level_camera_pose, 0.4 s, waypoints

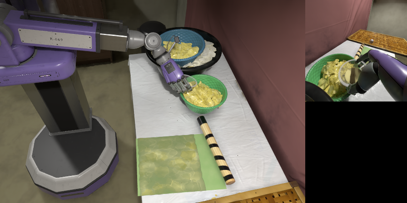R 130 761 753, 50 86 14, 27 0 -96, 64, tips 14 6 123, 22 88 123, 4 84 122, -12 80 120, -27 82 106. Camera 920, -1 76 65, 100 2 0
R533690438550586514527500404064t500500500i500500500m500500500r500500500l500500500

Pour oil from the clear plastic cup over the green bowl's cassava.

R542692437550586514525502403049t505527495i498480499m500496500
